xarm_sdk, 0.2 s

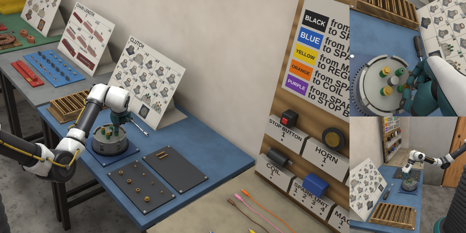R 551 -348 954, -7 -4 -100, 93 36 -8, 1, tips 18 35 107, 18 58 108, 6 44 74, -10 40 66, -22 39 59. Base. Camera -544 -845 1852, 80 20 -57, 28 -96 7
arm.set_servo_cartesian([550.6, -347.9, 953.6, -175.6, 0.9, 111.0])
arm.set_gripper_position(5)
arm.move_thumb(17.7, 35.1, 106.9)
arm.move_index(18.3, 57.9, 107.9)
arm.move_middle(6.2, 43.5, 73.8)
arm.move_ring(-9.9, 40.3, 65.5)
arm.move_little(-21.6, 39.3, 59.2)
base.move(0.0, 0.0, 0.0)

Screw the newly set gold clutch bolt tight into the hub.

arm.set_servo_cartesian([552.4, -347.0, 953.6, -175.9, 0.2, 124.0])
arm.set_gripper_position(6)
arm.move_thumb(17.6, 32.7, 105.9)
arm.move_index(19.3, 52.9, 107.9)
arm.move_middle(6.1, 43.8, 73.4)
arm.move_ring(-9.9, 40.2, 65.2)
arm.move_little(-21.3, 39.2, 58.7)
